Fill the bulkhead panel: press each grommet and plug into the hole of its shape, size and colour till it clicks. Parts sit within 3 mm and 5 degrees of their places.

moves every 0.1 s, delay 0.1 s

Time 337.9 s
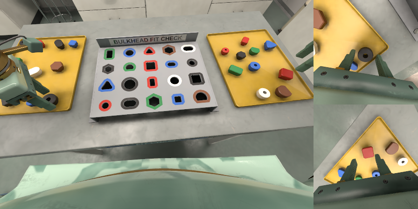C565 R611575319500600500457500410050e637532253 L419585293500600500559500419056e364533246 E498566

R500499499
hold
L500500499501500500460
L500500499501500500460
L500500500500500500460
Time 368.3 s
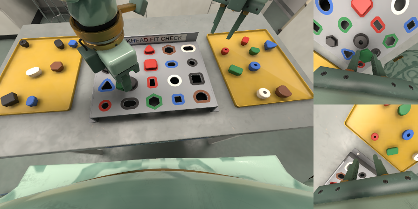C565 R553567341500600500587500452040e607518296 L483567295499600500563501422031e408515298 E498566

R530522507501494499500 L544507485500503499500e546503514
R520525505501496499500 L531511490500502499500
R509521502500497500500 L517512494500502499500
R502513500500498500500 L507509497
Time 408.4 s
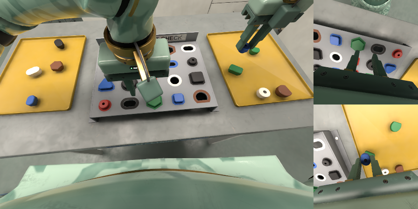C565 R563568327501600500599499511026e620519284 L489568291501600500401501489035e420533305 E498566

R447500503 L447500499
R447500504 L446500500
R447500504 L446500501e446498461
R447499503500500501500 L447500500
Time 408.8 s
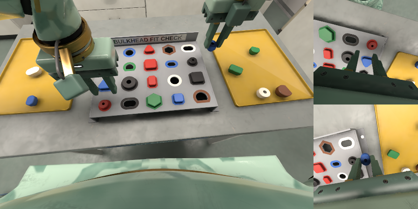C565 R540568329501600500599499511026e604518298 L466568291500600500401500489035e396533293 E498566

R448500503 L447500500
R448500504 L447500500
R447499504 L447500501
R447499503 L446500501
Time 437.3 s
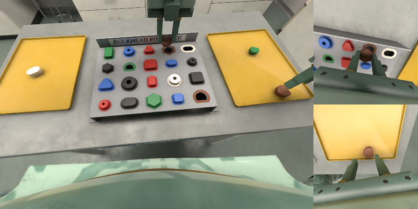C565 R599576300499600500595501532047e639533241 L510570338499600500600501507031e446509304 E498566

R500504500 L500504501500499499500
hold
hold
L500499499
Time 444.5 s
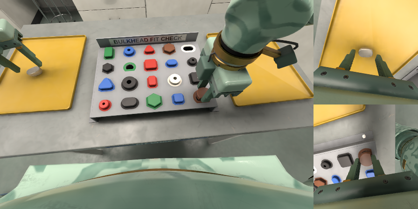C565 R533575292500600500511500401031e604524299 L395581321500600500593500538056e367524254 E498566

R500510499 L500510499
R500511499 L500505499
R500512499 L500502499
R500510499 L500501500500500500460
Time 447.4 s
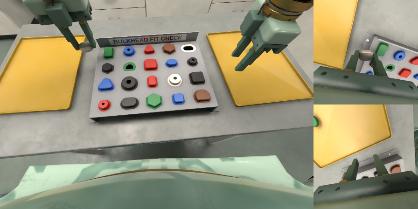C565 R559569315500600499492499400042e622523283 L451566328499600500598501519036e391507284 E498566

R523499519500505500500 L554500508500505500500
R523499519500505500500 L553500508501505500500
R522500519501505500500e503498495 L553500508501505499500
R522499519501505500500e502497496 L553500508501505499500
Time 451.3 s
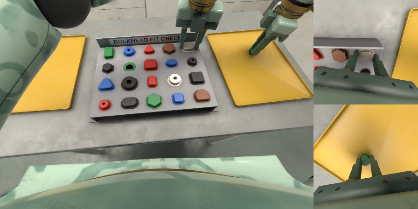C565 R592586344500600499465499406023e625530280 L528578340500600500599500489040e466521302 E498566

hold
hold
L499497501
L499496501
hold
hold
L500496501500499500511
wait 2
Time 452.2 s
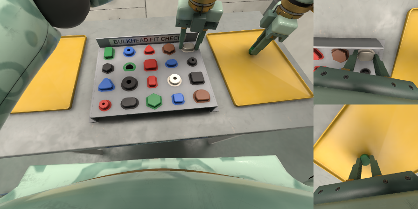C565 R592586344500600499465499406023e625530280 L528577340500600500599500489051e466521302 E498566

hold
R500496500 L500495500
R499487500 L500487500
R498480499501497500500 L499481499
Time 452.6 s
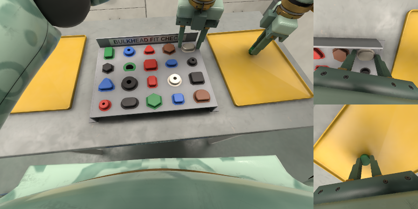C565 R592586344500600499465499406023e625530280 L528576340500600500599500490051e466520302 E498566

R496477498500493500500 L498477498
R494478498500488500500 L496476498
R492479498500484500500 L493475498
R489482497500482499500 L490478497500500500540
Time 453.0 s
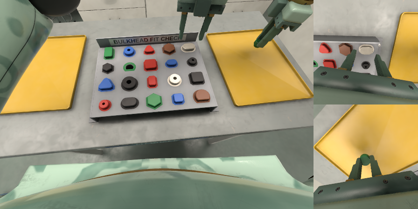C565 R590577344500600500476500403023e624526280 L527567340500600500599500490051e466515301 E498566

R485483496500482499500 L486480496500500500540
R483486496500482500500 L482484495500500501540
R481490495500481500500 L480488494499500501519
R480494495500482500500 L478492494499500500500
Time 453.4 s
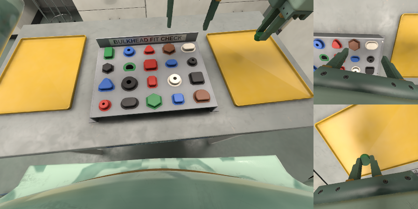C565 R584569343500600500503500400023e622522282 L521558338500600501599500490096e459510301 E498566

R479497495500482501500 L476496494
R478498495500481501500 L476498493
R478499495500482500500 L476499493
R478499494501482500500 L476499493
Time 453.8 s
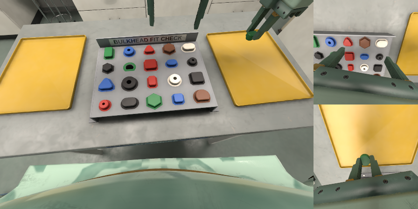C565 R575568340500600500532500405023e620520285 L511556336500600500599500490110e447507302 E498566

R478499494500482500500 L476500493
R479500495500482500500e492494507 L476500493
R479500495500481500500 L476500493
R479499494500481500500 L476499493
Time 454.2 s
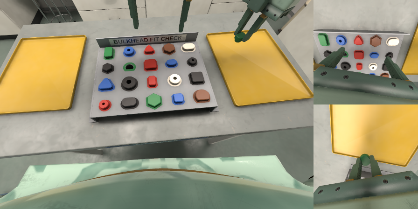C565 R566568338500600500557500418023e616518288 L501556333500600500599500490110e435505302 E498566

R479499495500482500500 L476499493
R478499495500482501500 L476500493
R478500494500482501500 L476500493
R479500494501482500500 L476499493
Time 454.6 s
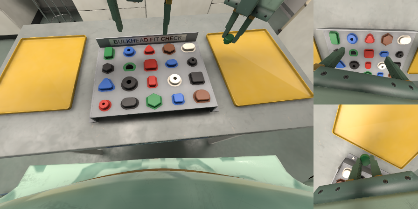C565 R556568336500600500578500438023e612517292 L490556330500600500599500490110e424505300 E498566

R479499495501482500500 L477499494
R478499495500482500500 L477500494
R478500495500482500500 L476500493
R479499495500481500500 L475499493
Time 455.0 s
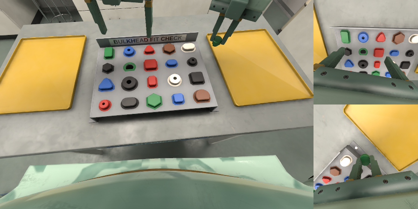C565 R547568334500600500592500462023e607516295 L480556327500600500599500489110e413505297 E498566

R479499494500481500500 L476499493
R478499494500482500500 L477499493
R478500495500482500500 L476499493
R479499495500482501500 L476500493
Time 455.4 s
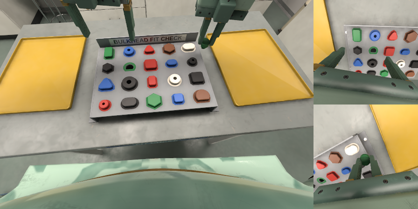C565 R537568332500600500600500490023e601514299 L469556325500600501599500490110e404505292 E498566

R479499494500482501500 L477500493
R479500494501482500500 L477499493
R479500495501482500500 L476499493
R479499495500481500500 L476500493
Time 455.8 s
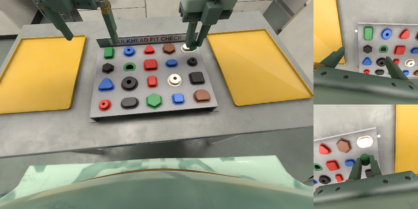C565 R528568330500600500598500518023e594513303 L458556322500600501599500490110e395507287 E498566

R479499495500482500500 L476500494
R479500495500482500500 L477499494
R478499494500481500500 L476499493
R479499494500482501500 L476499493
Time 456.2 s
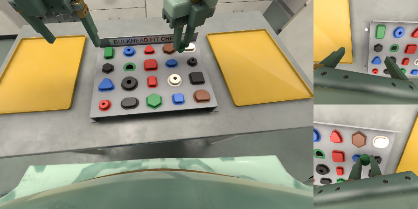C565 R518568328500600500589500546023e586512305 L447556319500600500599500490110e386508280 E498566

R479499495500482501500 L477499493
R479500495500482500500 L477500493499500500500
R479500495501482500500 L477500493
R479500495501482500500 L476500493
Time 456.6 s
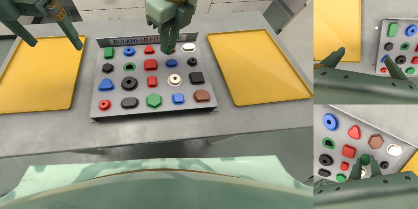C565 R508568326500600499572500569023e578511308 L437556316500600500599500490110e379511272 E498566

R479499494500482500500 L476499493
R479499494500482500500 L477499494
R479499495500482501500 L477500494
R479500495500481501500 L476500493
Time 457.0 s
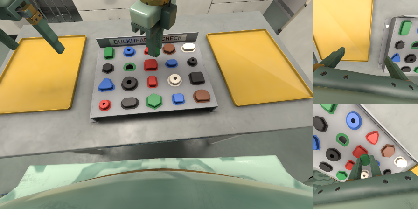C565 R499568324500600500550500587023e569510309 L426556314500600500599500490110e374514265 E498566

R479500494500481500500 L477499493
R479501494501482500500 L477499493
R479501495501482501500 L476499494
R479503495500482501500 L476499494
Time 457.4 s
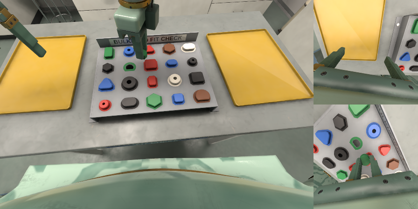C565 R490568322500600500523500597023e560509309 L415556311500600500599500490110e369517257 E498566

R480506495500482500500 L477500493
R484509496500484500500 L479500494
R490511497500488500500 L482499495
R496509499501492500500 L488499496
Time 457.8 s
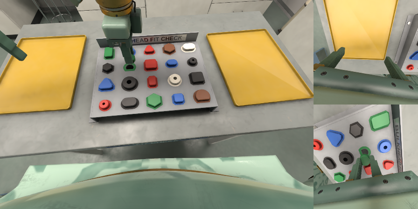C565 R481571320500600499496501600023e552511309 L405556308500600500599500490110e366521250 E498566

L495500498
R500500499
hold
hold
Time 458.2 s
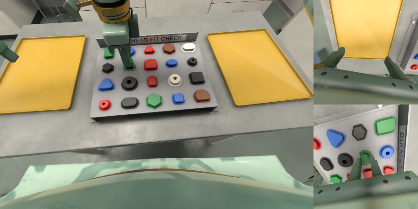C565 R480573320500600500489500599024e550512309 L402556307500600500599500490110e365522248 E498566

hold
hold
R501499500 L501499499
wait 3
R501502499
R501505499
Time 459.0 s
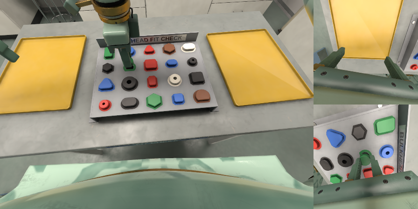C565 R480573320500600500489500599025e551512309 L402556307500600500599500490110e366522248 E498566

R500506500
R500507500
R500509499
R500511499
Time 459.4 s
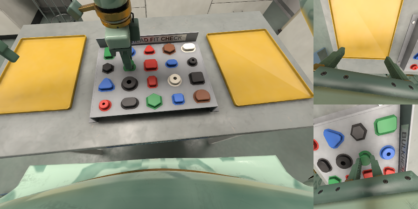C565 R480576320500600500489500599025e551513309 L402556307500600500599500490110e366522248 E498566

R501512499499501500500
R501512499
R501509499
R501504498
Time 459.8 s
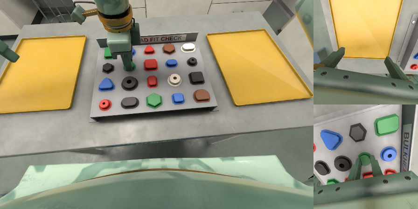C565 R480578320500600500490499599026e551515310 L402556307500600500599500490110e365522248 E498566

R501500498
R501497498
hold
R501496498
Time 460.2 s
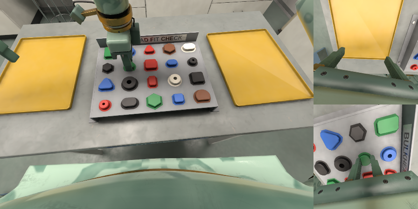C565 R480578320500600500490500599026e551514309 L402556307500600500599500490110e366522248 E498566

hold
hold
R501496498499500500510
hold
hold
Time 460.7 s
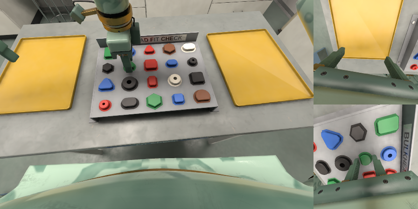C565 R480577320500600500490500599036e551514310 L402556307500600500599500490110e366522248 E498566

R500500500
R500496500
R501488499
R501476499
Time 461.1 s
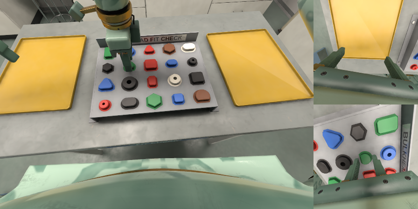C565 R480576320500600499490501599036e551514309 L402556307500600500599500490110e366522248 E498566

R502466500
R506460500
R511460500
R519465502500500500540
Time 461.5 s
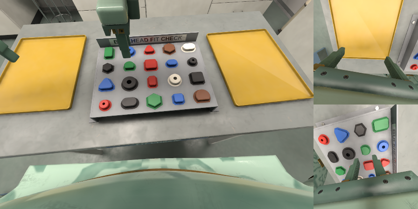C565 R482561320500600499490500599036e552506307 L402556307500600500599500490110e366522248 E498566

R528474503500499500540
R536483504500500499540
R540493504500500499534
R536498503
